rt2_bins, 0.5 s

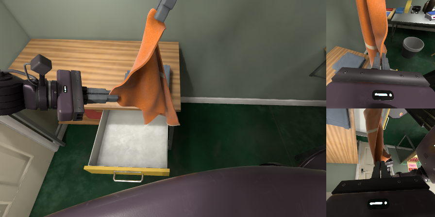R 443 -94 1410, -10 54 -83, -99 -8 7, 3. L 401 48 1238, 10 -88 -46, -99 -3 -15, 3. Base. Head -14 57. Camera 123 -17 1575, 52 -13 -84, -25 -97 0

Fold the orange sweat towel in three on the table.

0 135 124 126 130 143 64 249 137 134 136 143 111 141 251 128 128 128 128 128
